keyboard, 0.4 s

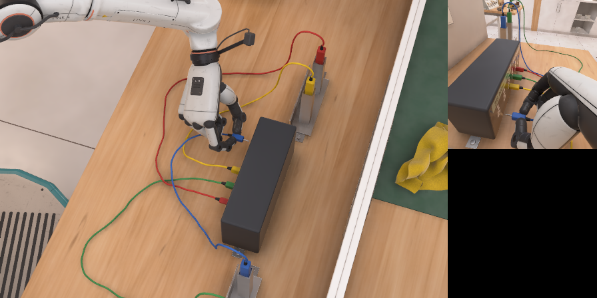R -6 1463 873, 45 87 -22, -45 1 -89, 0, tips 25 51 155, 26 79 157, 9 65 87, -14 62 78, -32 61 70. Base. Camera 2305, -2 86 50, 100 2 0

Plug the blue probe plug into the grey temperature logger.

> d7 s3 e1
